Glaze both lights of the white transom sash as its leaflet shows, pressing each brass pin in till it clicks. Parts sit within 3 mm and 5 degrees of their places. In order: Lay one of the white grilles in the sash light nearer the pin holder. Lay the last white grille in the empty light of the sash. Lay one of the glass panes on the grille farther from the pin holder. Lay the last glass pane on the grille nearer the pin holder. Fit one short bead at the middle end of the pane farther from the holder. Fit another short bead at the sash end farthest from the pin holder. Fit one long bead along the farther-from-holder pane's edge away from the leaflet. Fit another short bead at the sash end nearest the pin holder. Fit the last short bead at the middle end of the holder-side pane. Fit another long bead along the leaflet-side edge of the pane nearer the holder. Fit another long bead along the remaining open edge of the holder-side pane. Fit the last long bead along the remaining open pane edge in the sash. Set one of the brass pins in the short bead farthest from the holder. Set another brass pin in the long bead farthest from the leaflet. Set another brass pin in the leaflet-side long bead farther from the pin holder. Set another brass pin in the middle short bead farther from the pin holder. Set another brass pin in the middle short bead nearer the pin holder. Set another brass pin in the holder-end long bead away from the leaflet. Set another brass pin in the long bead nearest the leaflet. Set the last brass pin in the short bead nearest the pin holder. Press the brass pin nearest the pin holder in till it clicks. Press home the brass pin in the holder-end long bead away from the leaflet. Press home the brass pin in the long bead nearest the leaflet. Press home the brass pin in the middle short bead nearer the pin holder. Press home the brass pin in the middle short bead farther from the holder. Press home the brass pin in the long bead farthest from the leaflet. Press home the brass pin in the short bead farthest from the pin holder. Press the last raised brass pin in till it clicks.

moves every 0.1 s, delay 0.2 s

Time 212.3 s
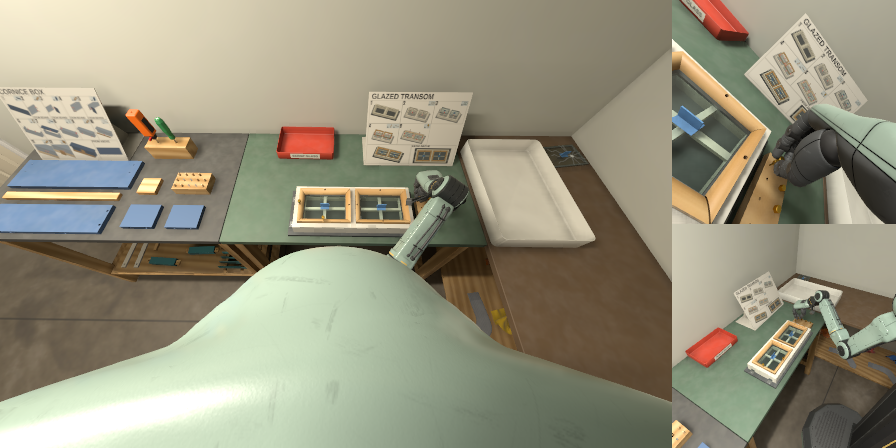C562 R576674376517598507501493600001t518545648i531565650m508565650r487550569e522655280 E500562

R437489511500499503500
R437492511499499503500
R436494511
R435496510500500502500
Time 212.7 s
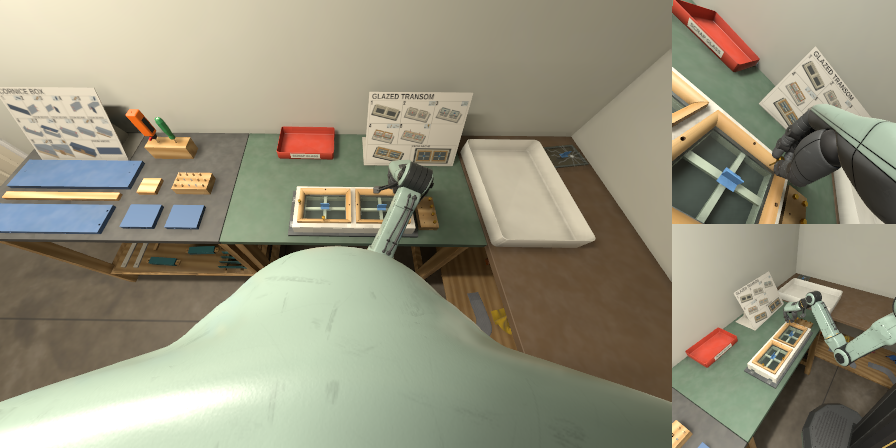C562 R548668381514599507501493600001t518545648i531565650m508565650r487550569e513657280 E500562

R436498510500500503500
R437499510
R437501511500499502500
R438504510500499503500
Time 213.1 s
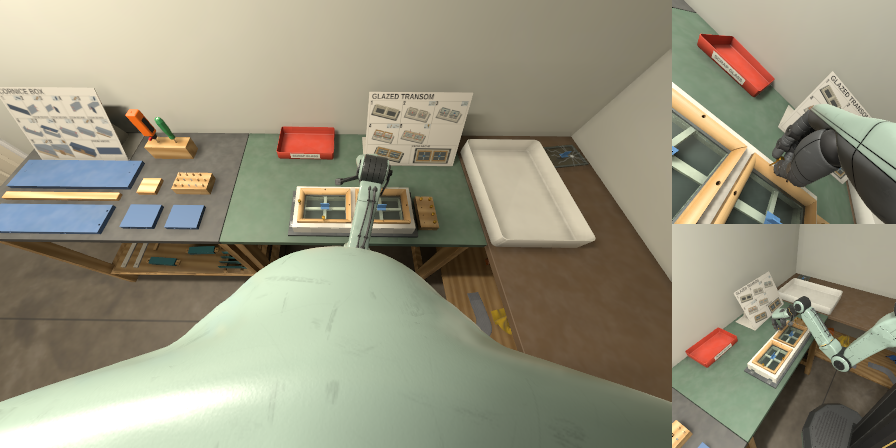C562 R520666385512599506501494600001t518545648i531565650m508565650r487550569e504657281 E500562

R442506509
R457509507500500502500
R473510504
R488507502t503506498
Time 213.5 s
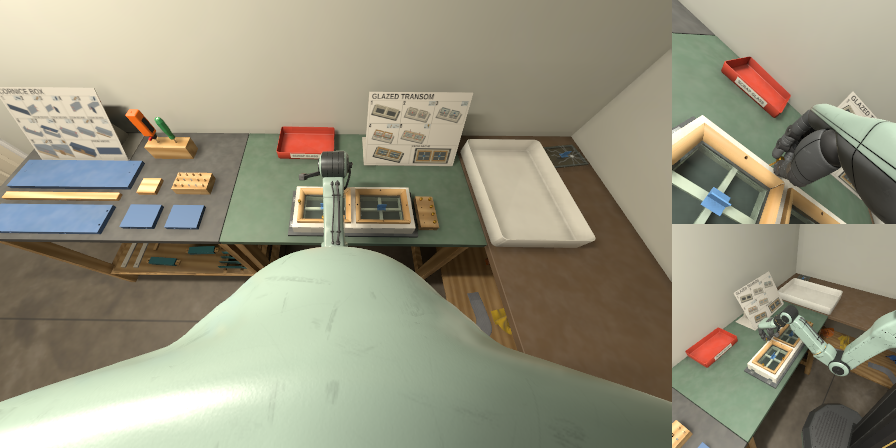C562 R492669390509599506501494600001t518545648i531565650m508565650r487550569e497657283 E500562

Rt503504499i499496499m500499499
Rr500500501
Rr500500502
R500501499
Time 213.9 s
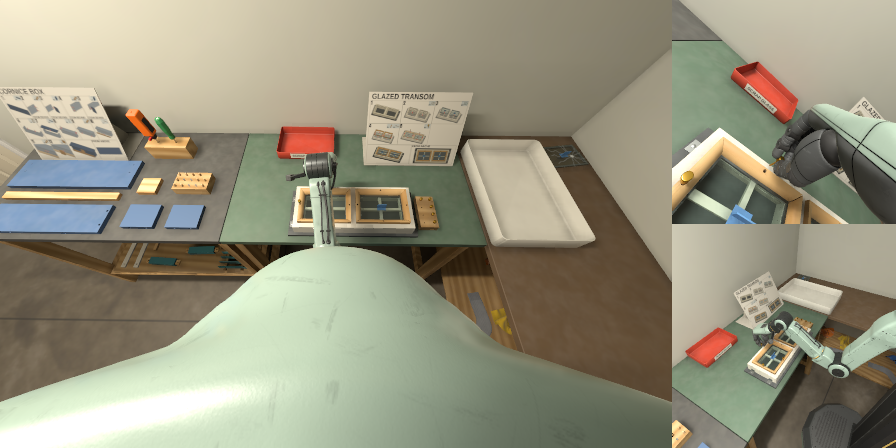C562 R489671391509599506501494600001t519545648i532565650m508565649r487550569e496657282 E500562

R500504498499500500500
R500507496
R500508497
R500507499
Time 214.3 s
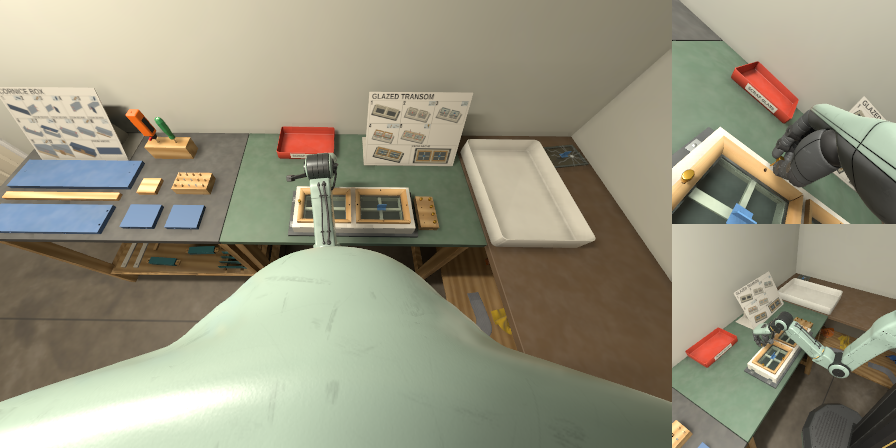C562 R489672390508600505501495600002t519545648i532565651m508565649r487551571e496657281 E500562

R500505500
R500504500
R501504500
R501504500
